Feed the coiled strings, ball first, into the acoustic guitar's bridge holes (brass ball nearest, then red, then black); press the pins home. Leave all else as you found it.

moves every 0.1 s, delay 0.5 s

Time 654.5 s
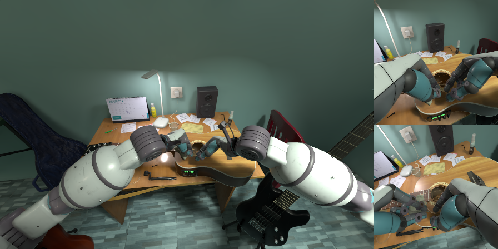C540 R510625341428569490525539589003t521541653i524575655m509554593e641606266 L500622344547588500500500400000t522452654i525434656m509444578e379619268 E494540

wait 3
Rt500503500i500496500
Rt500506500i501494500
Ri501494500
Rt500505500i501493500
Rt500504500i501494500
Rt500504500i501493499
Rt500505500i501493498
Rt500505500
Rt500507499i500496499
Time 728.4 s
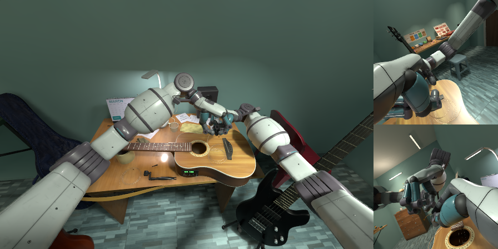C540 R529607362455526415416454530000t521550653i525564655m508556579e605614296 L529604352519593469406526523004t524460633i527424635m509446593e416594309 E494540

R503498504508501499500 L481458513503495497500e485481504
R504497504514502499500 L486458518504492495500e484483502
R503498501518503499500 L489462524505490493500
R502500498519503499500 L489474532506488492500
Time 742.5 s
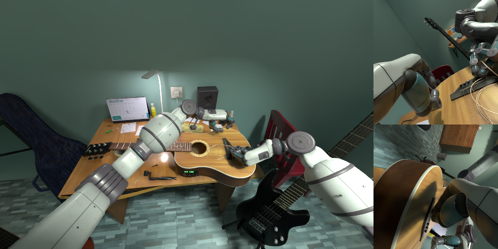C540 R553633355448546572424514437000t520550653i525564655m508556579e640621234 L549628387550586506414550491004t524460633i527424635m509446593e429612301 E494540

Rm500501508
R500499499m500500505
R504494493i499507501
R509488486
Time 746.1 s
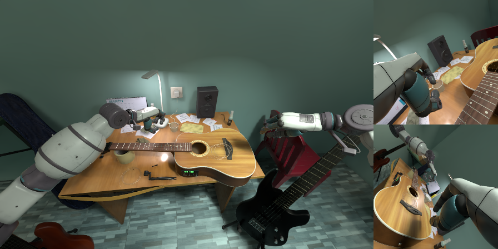C540 R583603354467584543411457517004t521540654i524576655m508555593e660592228 L460622385525595520452530418007t524461633i526422635m509446593e366608266 E494540

R513491506486512506500 L444501513497488502500e488487494
R513491506486512506500 L443499514498488502500
R512491505487512506500 L443500514497488503500
R508495503491508504500 L444502515497488503500
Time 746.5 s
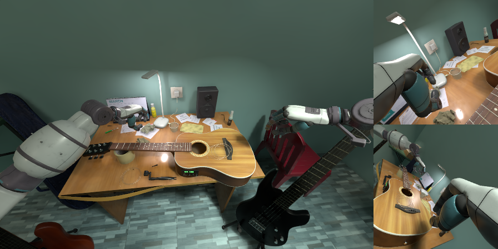C540 R589599356466589529422456544004t521540654i524576655m508555593e663584228 L434622391519596520468525409007t524461633i526422635m509446593e360604261 E494540

L447504518497488502500
L450508522498488502500
L452511525497487503500
L455515528497487503500
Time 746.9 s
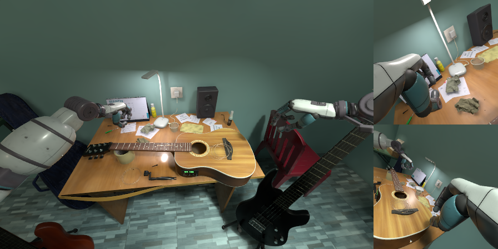C540 R594595358462591517435460565004t521540654i524576655m508555593e666576228 L410623397514597519483521404007t524461633i526422635m509446593e355599259 E494540

L457517532497487503500
L460521535498487503500e518496529
L462522537498487503500
L463523537498487503500
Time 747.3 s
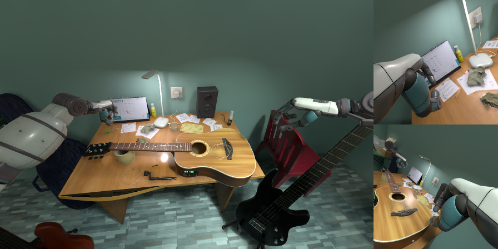C540 R595594358460591514439463570004t521540654i524576655m508555593e667573229 L389625404508598516498516401007t524461633i526422635m509446593e355596260 E494540

L465523536497487503500
L472524529498490503500
L481525521499493503500
L491527510
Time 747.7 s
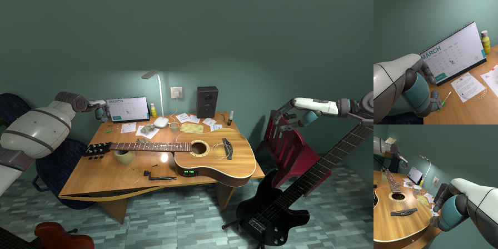C540 R595594358460591514439463570004t521540654i524576655m508555593e667573229 L371632417503599512516512402007t524461633i526422635m509446593e360595270 E494540

L498524504
L501517500
hold
hold
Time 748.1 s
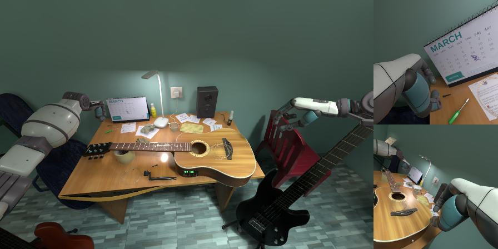C540 R595594358460591514439463570004t521540654i524576655m508555593e667573228 L357641429500600508530508405007t524461633i526422635m509446593e371592284 E494540

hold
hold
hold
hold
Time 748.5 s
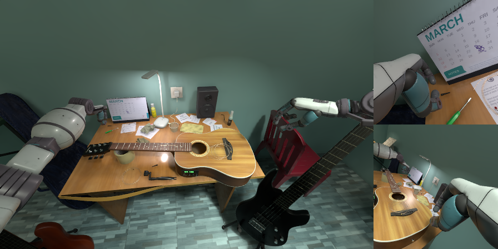C540 R595594358460591514439463570004t521540654i524576655m508555593e667573229 L356649431498600508532508406007t524461633i526422635m509446593e376593288 E494540

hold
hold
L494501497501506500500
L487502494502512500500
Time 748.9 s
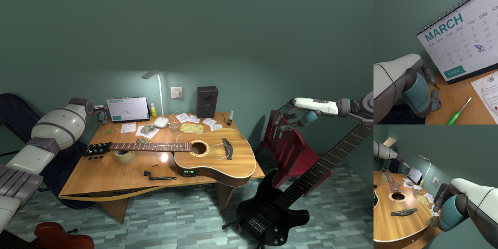C540 R595594358460591514439463570004t521540654i524576655m508555593e667573229 L356649431498600508532509406007t524461633i526422635m509446593e376593288 E494540

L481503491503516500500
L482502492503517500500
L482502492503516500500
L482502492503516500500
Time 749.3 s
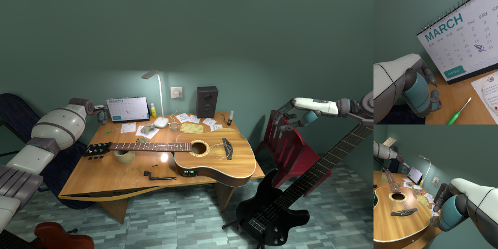C540 R595594358460591514439463570004t521540654i524576655m508555593e667573229 L356649431498600508532509406007t524461633i526422635m509446593e376593288 E494540

L482502492503516500500
L482502492503516500500
L483502492502516500500
L484503492502515500500
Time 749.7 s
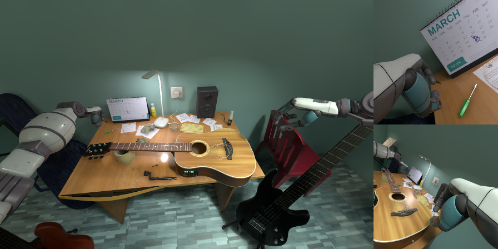C540 R595594358460591514439462570004t521540654i524576655m508555593e667573229 L349650428499599512510512401007t524461633i526422635m509446593e373593285 E494540

L490502495501510500500
hold
L501500500500501500500
hold
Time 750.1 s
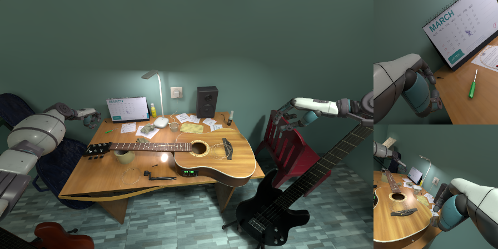C540 R595594358460591514439462570004t521540654i524576655m508555593e667573229 L342651425503599516488516402007t524461633i526422635m509446593e372591285 E494540

hold
Lt505498501i499495503m500500501
Lt530484502i498476511m499501518
Lt552463493i500435506m497464555
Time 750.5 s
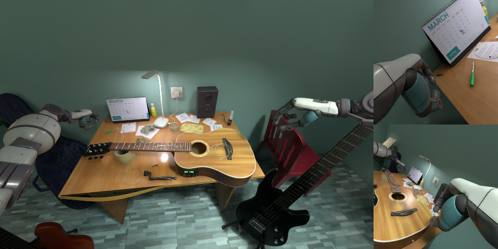C540 R595594358460591514439463570004t521540654i524576655m508555593e667573229 L339652423505598517476518404007t524461633i526422635m509446593e374587290 E494540

Lt555444477i507418490m496400554
Lt531434462i509429475m499374518
Lt498441460i511462477m501403484
Lt489464473i507485486
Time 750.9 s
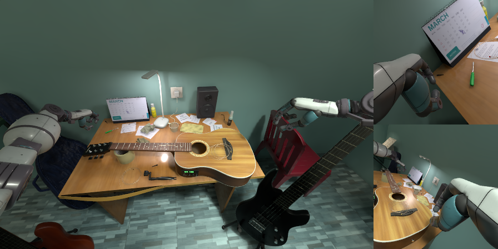C540 R595594358460591514439463570004t521540654i524576655m508555593e667573229 L339652423505598517476518405007t525461634i526421636m509446593e374587289 E494540

Lt495487488i505497497m500491493
Lt499504506i503509509m500523514
Lt492515518i503518517m500592518
Lt479522523i502532524m501627473
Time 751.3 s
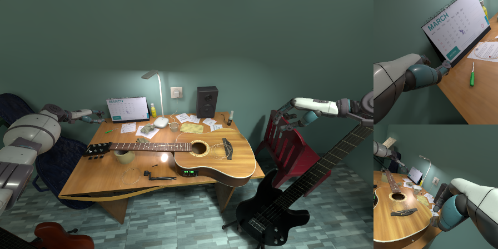C540 R595594358460591514439463570004t521540654i524576655m508555593e667573229 L339652423505598517476518405042t589398609i532332628m505339648e374587290 E494540

Lt470523518i502526517m501602431
Lt475516509
Lt485508503i500511505
Lt494504501m500499491
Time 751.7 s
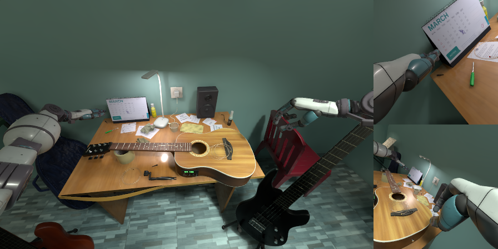C540 R595594358460591514439463570004t521540654i524576655m508555593e667573229 L339652423505598517476518405027t579377595i538329626m506331643e374587289 E494540

Lt499502501m500499497
L500504500
L500512500
L500518501t500501500
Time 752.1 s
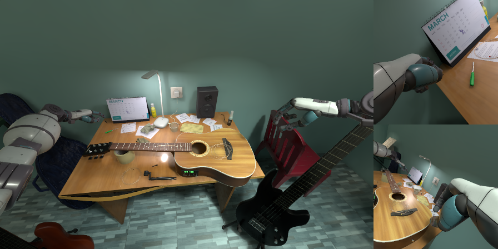C540 R595594358460591514439463570004t521540654i524576655m508555593e667573229 L339652423505598517476518405000t547401616i541358647m507451585e374587289 E494540

L500519501
L500515501
L500512500
L499507500
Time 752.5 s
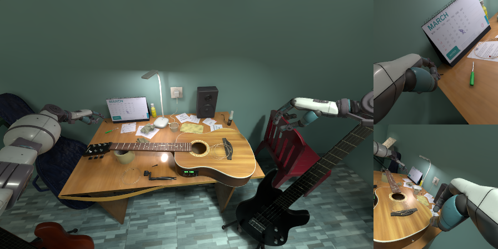C540 R595594358460591514439463570004t521540654i524576655m508555593e667573229 L339653423505598517476518405000t545404617i540364649m507450580e374587290 E494540

L500507500
L500506500
hold
hold
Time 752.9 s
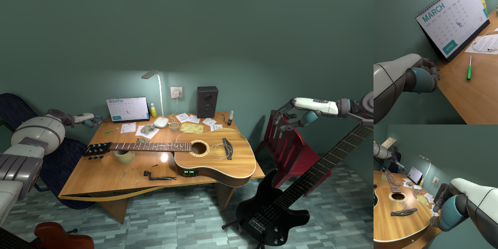C540 R595594358460591514439463570004t521540654i524576655m508555593e667573228 L339659423505598517476518405000t545404617i540364649m507450580e378585294 E494540

Li500502501
hold
hold
L501503500498500501500i499503502
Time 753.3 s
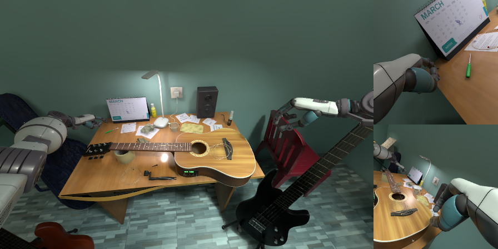C540 R595594358460591514439462570004t521540654i524576655m508555593e667573229 L339661424505598518476519405000t545404617i540363649m507450580e381582298 E494540

hold
L501502497i499504502
L504503493i499503501
L506504491i499501500
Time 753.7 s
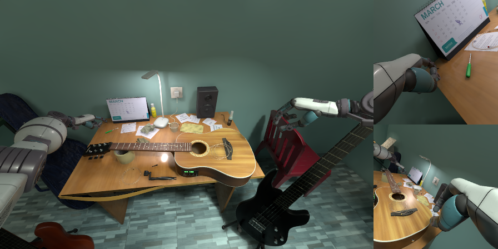C540 R595594358460591514439462570004t521540654i524576655m508555593e667573229 L339661424505598519476519405000t545404617i541362649m507450580e381582298 E494540

L508503491i500502501
L508502491i501503501e486515479
Re501496500 L508502491i501503501e486512480
L507502491e489510483
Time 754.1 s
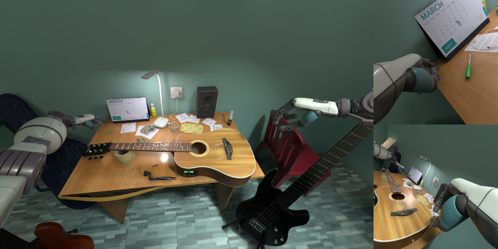C540 R595595358460591514439462570004t521540654i524576655m508555593e667573229 L339661423505598518476519405000t545404617i540363650m507450580e380583297 E494540

L507501491e491509484
L507501491i501502500
L507501492
L506502492
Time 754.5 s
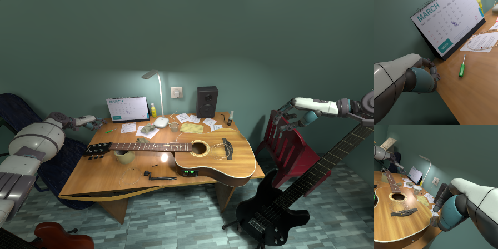C540 R595594358460591514439462570004t521540654i524576655m508555593e667573229 L342661420504598517476518404000t545404617i539364650m507450580e374594286 E494540

L507501493
L504501495
hold
hold
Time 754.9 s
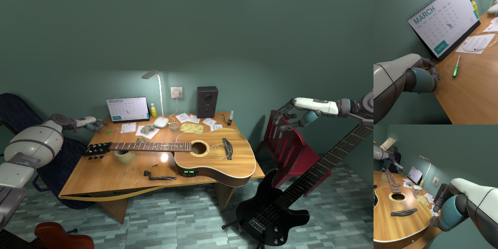C540 R595594358460591514439462570004t521540654i524576655m508555593e667572229 L345662416504598517476518404000t545404617i540365650m507450580e369597279 E494540

Li500502501
L501501500500500500500
hold
L500501499i500501501
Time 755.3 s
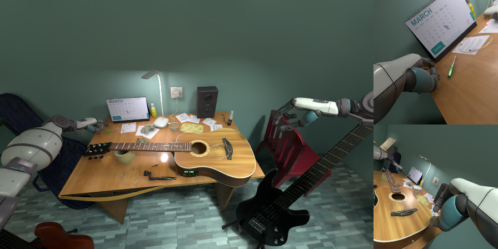C540 R595594358460591514439462570004t521540654i524576655m508555593e667572229 L347662414504598517476518404000t545404617i540364649m507450580e367600274 E494540

hold
L500496500i500500501
L500488501i500501500
L497483504
L493485509i500499499
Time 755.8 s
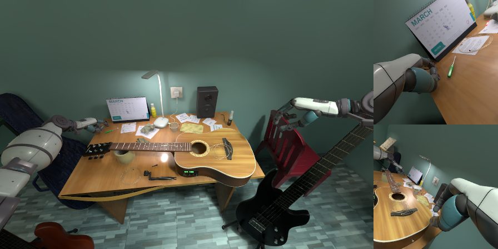C540 R595594358460591514439462570004t521540654i524576655m508555593e667572229 L347662414504598517476518405000t545404617i540365650m507450580e367600274 E494540

L489492515
L485498519
L484500519
L488500516
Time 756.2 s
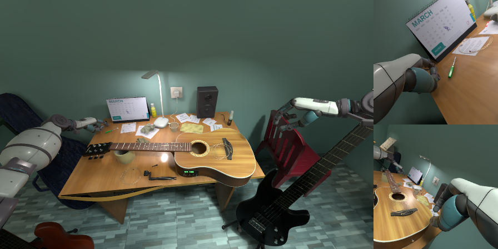C540 R595594358460591514439463570004t521540654i524576655m508555593e667572228 L347660414504598517476518405000t545404617i540365651m507450580e366600273 E494540

L489499513
L492499510
L497499506e522464532
Le513479517
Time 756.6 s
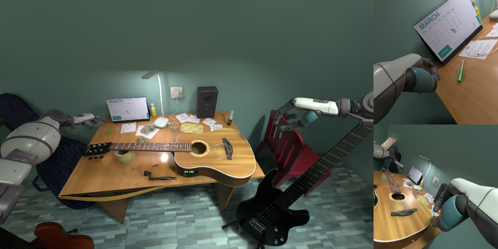C540 R595594358460591514439463570004t521540654i524576655m508555593e667572229 L344656418505598517476518405000t545404617i540364650m507450580e370594282 E494540

hold
L498502500499500501500
hold
hold
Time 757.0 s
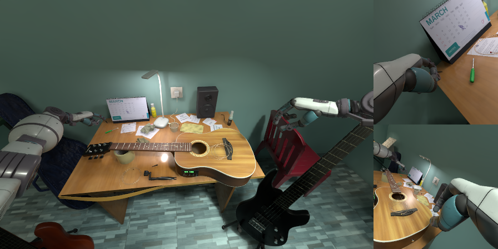C540 R595594358460591514439463570004t521540654i524576655m508555593e667572229 L338656425505598518476519405000t545404617i540364650m507450580e379581296 E494540

hold
hold
L501501502500494500500e488533478
L503501505500488500500
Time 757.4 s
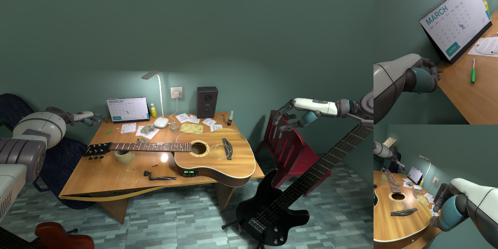C540 R595595358460591514439463570004t521540654i524576655m508555593e667572229 L338656425505598517476518405000t545404617i540364650m507450580e382576301 E494540

L505504505500485500500
L507500508501484500500
L507502507500484500500
L506503506500484500500
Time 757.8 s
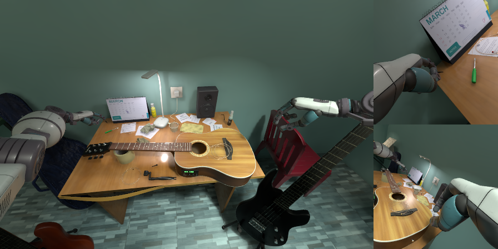C540 R595594358460591514439463570004t521540654i524576655m508555593e667572228 L338655425504598517476518405000t545404617i540364650m507450580e382576301 E494540

L504504505501489500500
L502507502501495500500
L501507501
L500509500
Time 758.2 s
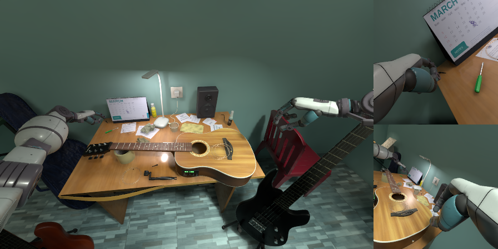C540 R595594358460591514439462570004t521540654i524576655m508555593e668572229 L339656428501599517494517402000t545404617i540364650m507450580e378590291 E494540

L500508500
L500508500
L500506500
hold
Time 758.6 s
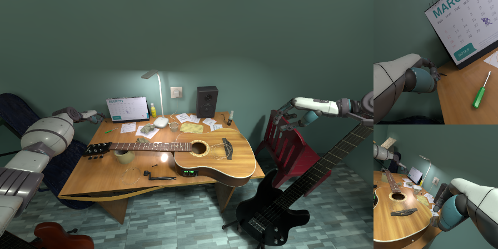C540 R595594358460591514439462570004t521540654i524576655m508555593e667572228 L341657429498599517510517402000t545404617i540364650m507450580e377594288 E494540

hold
hold
L500503500
L500504500
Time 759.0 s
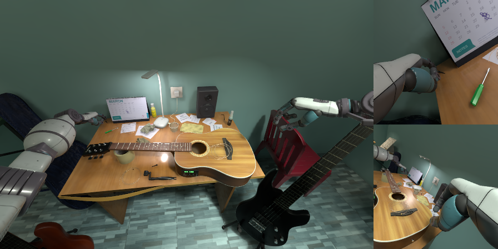C540 R595594358460591514439463570004t521540654i524576655m508555593e667572228 L341661429499599517510517402000t545404617i540364650m507450580e378595289 E494540

hold
hold
L500501500
L500499499
L501498496i499502501
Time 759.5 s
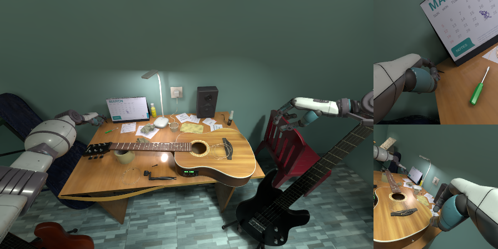C540 R595594358460591514439463570004t521540654i524576655m508555593e667572228 L341662430499598518510518402000t545404617i540364649m507450580e379595289 E494540

L502499494
L503500492
L505500492
L505500491
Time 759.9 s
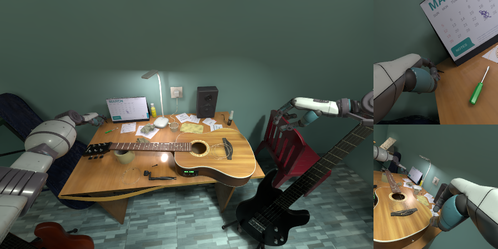C540 R595594358460591514439462570004t521540654i524576655m508555593e667572229 L341662430499598518510518402000t545404617i540363649m507450580e379595289 E494540

L505500491
L506501491i501501500
L507501491i501500500
L506500491
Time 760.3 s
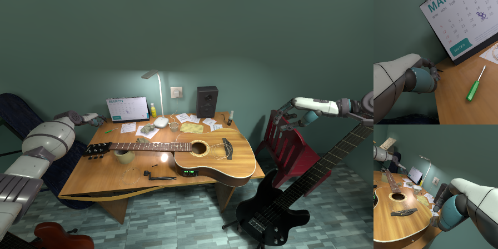C540 R595594358460591514439462570004t521540654i524576655m508555593e667572228 L342661427498598517510518402000t545404617i540364650m507450580e376597285 E494540

L505500491
L504500495
hold
hold
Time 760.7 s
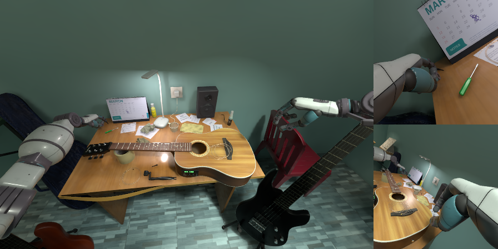C540 R595594358460591514439462570004t521540654i524576655m508555593e667572228 L344661424498598517510518402000t545404617i539364650m507450580e373601280 E494540

L500500500
hold
L499497500
L499492500
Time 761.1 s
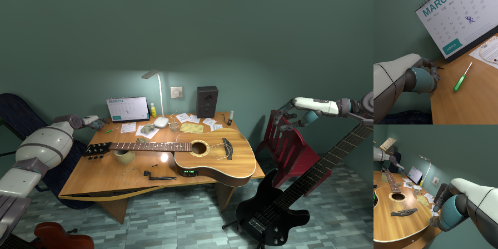C540 R595594358460591514439462570004t521540654i524576655m508555593e667572228 L346661421498598517510517402000t545404617i540364650m507450580e371604275 E494540

L502490501e495495499
L508493502
L513498504
L516501505
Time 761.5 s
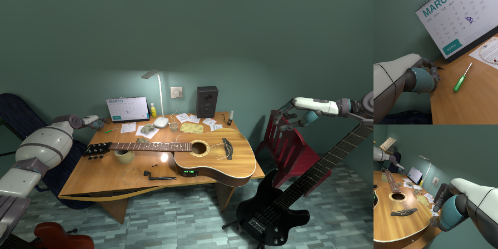C540 R595594358460591514439463570004t521540654i524576655m508555593e667572228 L346661421498598517510517402000t545404617i540364650m507450580e371604275 E494540

L514503504
L508505502
L503507500
L501507498
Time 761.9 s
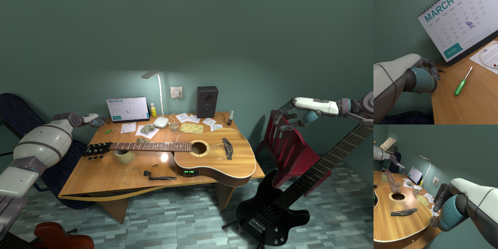C540 R595594358460591514439463570004t521540654i524576655m508555593e667572229 L348658421498598517510517402000t545404617i540364650m507450580e369602275 E494540

L500505494
L499502491
L498500490
L499501489
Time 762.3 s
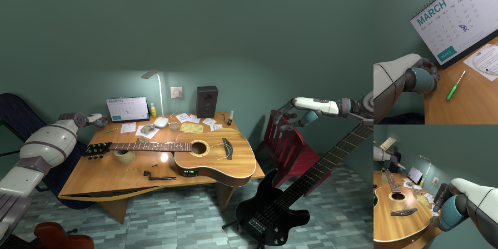C540 R595594358460591514439463570004t521540654i524576655m508555593e667572228 L352660422498599517510517402000t545404617i540364650m507450580e371604275 E494540

L499501490
L499500490
L498500490
L498500489
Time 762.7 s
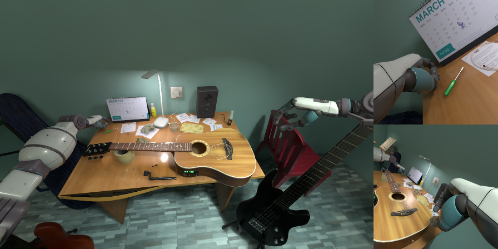C540 R595594358460591514439462570004t521540654i524576655m508555593e667572228 L352661420498598517510517402000t545404617i540364650m507450580e370605273 E494540

L499500492
L500500496
hold
hold
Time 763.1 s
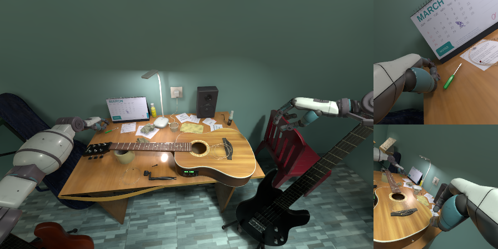C540 R595594358460591514439462570004t521540654i524576655m508555593e667572228 L352661416498598517510517402000t545404617i540364650m507450580e368606269 E494540

L500500500
hold
L500499500
L500492502
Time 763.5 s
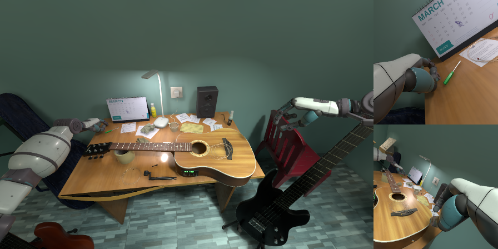C540 R595594358460591514439462570004t521540654i524576655m508555593e667572229 L352661413498598517510517402000t545404617i540364650m507450580e366607265 E494540

L499484504
L497477507
L496474510
L494472513
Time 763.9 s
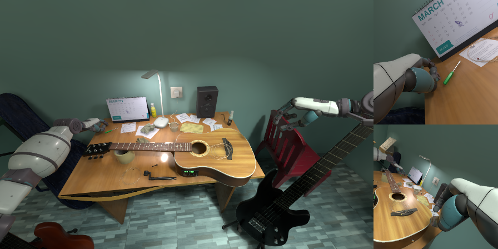C540 R595594358460591514439463570004t521540654i524576655m508555593e667572228 L352661413498599517510517402000t545404617i540364650m507450580e366607265 E494540

L494473513
L496483508
L499493503
hold
